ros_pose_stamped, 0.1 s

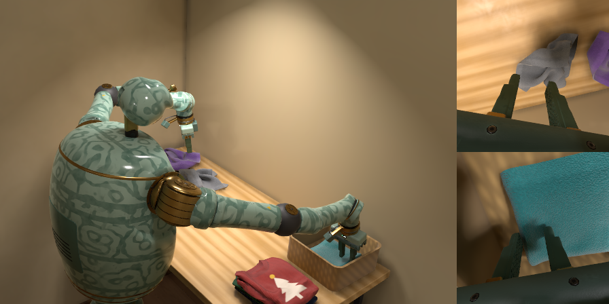R 670 -382 51, 20 0 -98, -6 100 -1, 30. L 537 357 208, 17 2 -98, 48 87 10, 35. Base. Camera -548 -1109 1041, 60 68 -42, 76 -64 6
right_pose: {position: {x: 0.6697, y: -0.3816, z: 0.0514}, orientation: {x: -0.033, y: 0.994, z: -0.003, w: 0.099}}
right_gripper: {position: 0.0301}
left_pose: {position: {x: 0.5368, y: 0.3569, z: 0.2079}, orientation: {x: 0.253, y: 0.964, z: 0.032, w: 0.082}}
left_gripper: {position: 0.0354}
base: {forward: 0.0000, left: 0.0000, turn_left: 0.000}

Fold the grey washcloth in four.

right_pose: {position: {x: 0.6699, y: -0.3817, z: 0.0553}, orientation: {x: -0.033, y: 0.995, z: -0.001, w: 0.097}}
left_pose: {position: {x: 0.5449, y: 0.3557, z: 0.2055}, orientation: {x: 0.297, y: 0.950, z: 0.039, w: 0.084}}
base: {forward: 0.0000, left: 0.0001, turn_left: 0.000}
